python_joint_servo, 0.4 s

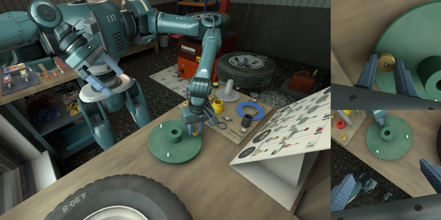R joints 102 45 -77 140 -92 74 -132, 327 -50 291, 33 43 -84, 78 -63 -1, 110. L joints 87 34 -108 90 -92 70 -148, 488 164 41, 0 0 -100, -42 -91 0, 29. Torso joints 436. Base. Camera 767 -158 526, -63 41 -66, 59 80 -6
right.servo_j([1.777, 0.791, -1.346, 2.444, -1.600, 1.291, -2.300])
right.gripper.move(0.110)
left.servo_j([1.526, 0.600, -1.894, 1.572, -1.606, 1.223, -2.588])
left.gripper.move(0.029)
torso.move(0.436)
base.move(0.000, 0.000, 0.000)

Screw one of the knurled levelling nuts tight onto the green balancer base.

left.servo_j([1.526, 0.602, -1.894, 1.574, -1.607, 1.221, -2.598])
left.gripper.move(0.042)
